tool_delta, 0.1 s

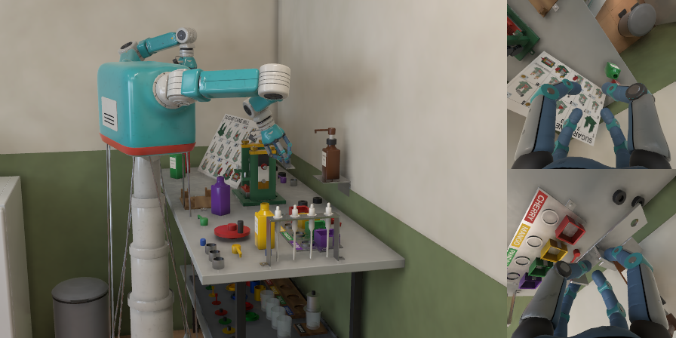R 110 436 2253, 48 88 7, 86 -48 14, 6, tips 0 -9 123, 31 0 125, 0 10 123, -29 0 125. L -280 232 2773, -1 100 0, -95 -1 -32, 41, tips 0 27 123, 27 0 123, 0 -27 123, -27 0 123. Base. Camera 646, 0 21 98, 100 0 0

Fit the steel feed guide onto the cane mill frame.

R553488466501500499499t500500499i487500496m500500500r513500496 L500500500500500500501t500500499i500500500m500500500r500500500 B500500500
